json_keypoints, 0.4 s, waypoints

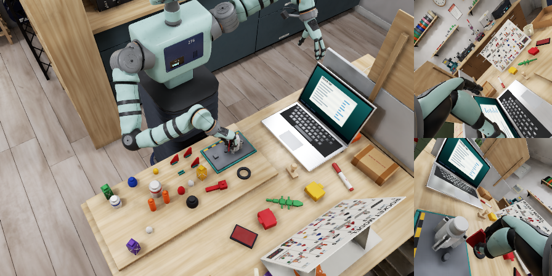R 459 -34 116, 10 8 -99, 73 67 13, 0, tips 12 33 104, 18 43 106, 2 43 105. L 438 340 405, 0 0 -100, -100 0 0, 81, tips 13 10 103, 18 -89 104, 3 -90 105. Base. Camera 1097 -550 1254, -51 32 -80, 56 83 -2
{"right": {"points": [447.1, -44.0, 234.7, 452.0, -40.7, 114.4, 466.5, -27.2, 117.1], "thumb": [12.2, 33.3, 104.2], "index": [18.0, 42.6, 105.7], "middle": [1.5, 43.5, 104.8]}, "left": {"points": [437.9, 340.2, 524.5, 387.3, 340.3, 404.7, 487.9, 340.4, 404.4], "thumb": [12.7, 10.3, 103.3], "index": [17.8, -89.0, 104.3], "middle": [3.4, -89.5, 105.2]}, "base": [0.0, 0.0, 0.000]}

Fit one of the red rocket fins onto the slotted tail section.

{"right": {"points": [450.1, -32.3, 230.2, 455.1, -28.0, 109.9, 469.5, -14.3, 112.7], "thumb": [18.1, 67.1, 83.3], "index": [14.3, 16.9, 90.1], "middle": [4.2, 31.6, 97.6]}, "left": {"points": [437.6, 339.7, 524.7, 387.0, 339.9, 404.8, 487.6, 340.0, 404.5]}, "base": [0.2, 0.2, 0.000]}
